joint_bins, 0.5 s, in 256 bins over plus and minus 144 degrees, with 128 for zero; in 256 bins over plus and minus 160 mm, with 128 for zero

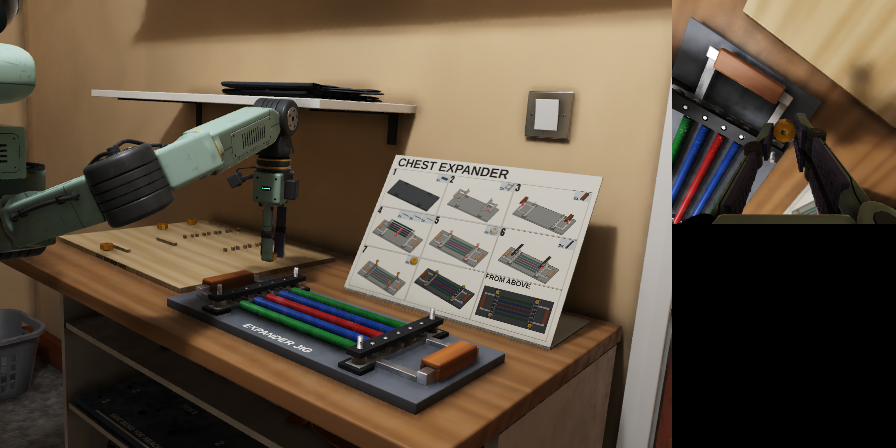R joints 90 106 -72 104 -69 103 -102, 597 -260 87, -1 1 -100, 85 52 0, 25. Torso joints 559. Base. Camera -178 -1083 354, 75 64 -19, 66 -75 5

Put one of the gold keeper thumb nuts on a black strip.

128 129 127 124 128 129 106 33 128 128 128 128
